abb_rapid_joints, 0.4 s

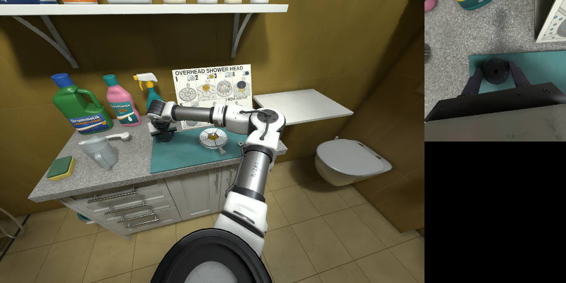R joints 31 101 -92 106 -103 68 58, 784 227 29, 43 19 -89, 38 -92 -1, 59. Torso joints 575. Camera 252 -1 500, 72 -1 -70, -1 -100 0
MoveAbsJ [31.1,100.8,-91.9,106.4,-103.1,68.5,57.9], vmax, fine, tool0;
g_MoveTo 59.1;
Set_torso [575.1];

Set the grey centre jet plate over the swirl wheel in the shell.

MoveAbsJ [32.4,102.5,-89.6,106.6,-100.4,70.0,56.8], vmax, fine, tool0;
g_MoveTo 52.8;
